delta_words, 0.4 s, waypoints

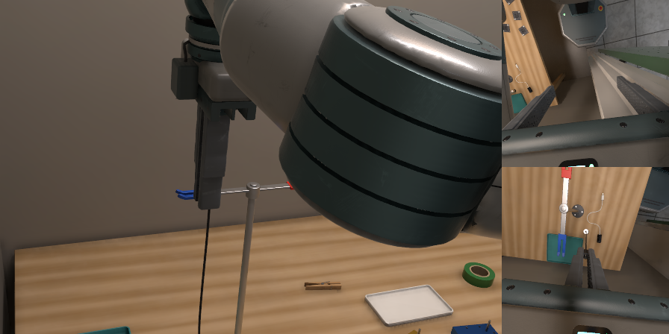R -20 337 598, -1 100 0, 33 0 -94, 9. L 274 127 90, 0 100 0, 27 0 -96, 128. Camera 715, 4 44 89, 100 -9 0

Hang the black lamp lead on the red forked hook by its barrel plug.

R right 143 away 46 tipright 1 close 9 L right 0 tipaway 0
